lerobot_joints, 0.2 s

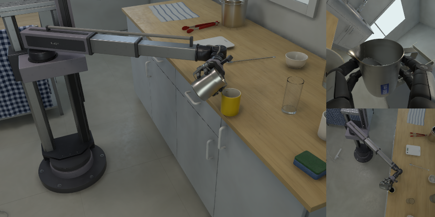R joints -52 230 265 -87 -89 130, 847 618 151, 79 -61 -4, -36 -53 77, 76, tips 18 -47 147, 18 46 147, -18 47 147, -18 -49 147. Torso joints 692. Camera 1824 69 792, -78 28 -56, 36 93 -4
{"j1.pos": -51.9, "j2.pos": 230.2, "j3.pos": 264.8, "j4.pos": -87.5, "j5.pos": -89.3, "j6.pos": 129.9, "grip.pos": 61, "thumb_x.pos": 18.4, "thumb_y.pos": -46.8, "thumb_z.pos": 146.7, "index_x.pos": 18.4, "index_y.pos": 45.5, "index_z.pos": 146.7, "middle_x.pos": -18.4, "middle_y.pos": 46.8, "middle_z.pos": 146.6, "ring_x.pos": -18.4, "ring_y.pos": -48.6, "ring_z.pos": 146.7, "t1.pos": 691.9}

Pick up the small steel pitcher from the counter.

{"j1.pos": -52.0, "j2.pos": 231.8, "j3.pos": 266.3, "j4.pos": -88.9, "j5.pos": -89.5, "j6.pos": 125.6, "grip.pos": 49, "thumb_x.pos": 18.4, "thumb_y.pos": -11.0, "thumb_z.pos": 138.8, "index_x.pos": 18.4, "index_y.pos": -6.4, "index_z.pos": 129.7, "middle_x.pos": -18.4, "middle_y.pos": -6.2, "middle_z.pos": 129.6, "ring_x.pos": -18.4, "ring_y.pos": 7.3, "ring_z.pos": 128.7, "t1.pos": 694.4}
